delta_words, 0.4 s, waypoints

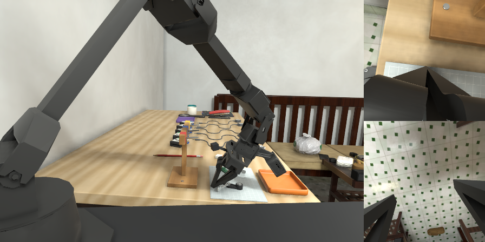R 719 25 671, -4 100 5, -100 -4 -1, 66. L 90 261 564, -45 89 9, 21 0 98, 0. Camera 278, 0 18 98, 100 -2 0

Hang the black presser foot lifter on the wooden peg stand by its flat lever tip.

R right 0 L right 13 down 3 near 13 tipaway 0
